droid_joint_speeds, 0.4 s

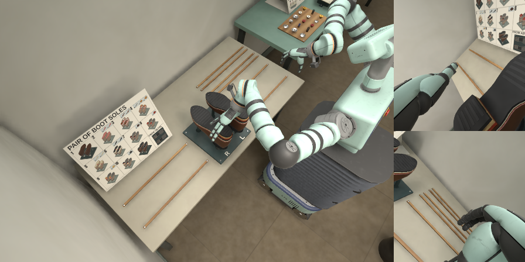R joints 130 34 -65 113 132 -128 151, 390 62 321, 0 0 -100, 100 2 0, 71, tips 12 -3 104, 18 81 105, 3 81 105. L joints 140 102 -121 118 127 -133 174, 438 459 232, 1 0 -100, 1 -100 0, 23, tips 50 -86 62, 22 -118 85, 4 -126 89. Torso joints 157. Base. Camera 170 917 1158, 32 -35 -88, -74 -67 -1

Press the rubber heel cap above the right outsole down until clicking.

[0.00, 0.00, 0.00, 0.00, 0.00, 0.00, 0.00, 0.12, 0.000, 0.000, 0.000, 0.000, 0.000, 0.000, 0.000, 0.000, 0.000, 0.00, 0.00, 0.00, 0.00, 0.00, 0.00, 0.00, 1.00, -0.060, 0.106, 0.018, -0.016, 0.178, 0.047, 0.004, 0.215, -0.061, 0.000, 0.000, 0.000, 0.000]
